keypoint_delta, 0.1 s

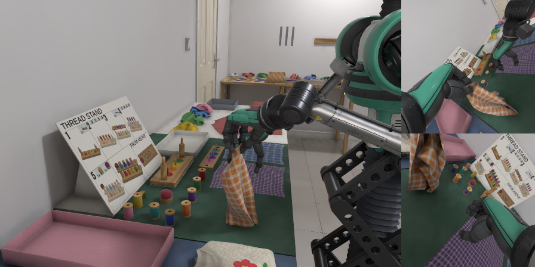R 149 406 920, 1 100 0, -99 1 -13, 47, tips 15 16 124, 21 78 125, 4 78 125, -13 78 122, -28 80 109. L 101 257 716, -20 93 32, 48 38 -79, 0, tips 16 -43 125, 21 -53 126, 3 -48 126, -13 -47 122, -27 -49 109. Base. Camera 496, 0 30 95, 100 -1 0

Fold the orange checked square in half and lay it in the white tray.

R500500500496500499505500500t500500500i500500500r500500500l500500500 L501474498486491518486487516t501482493i499511496m501506497r500500500l500500500 B500500500
